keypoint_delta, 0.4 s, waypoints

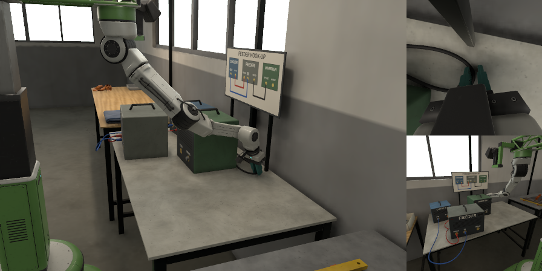R 289 638 1484, 29 92 26, 68 0 -74, 18. Base. Camera 655, 1 29 96, 100 -3 0

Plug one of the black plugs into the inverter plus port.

R500500500513501486488501513 B500500500
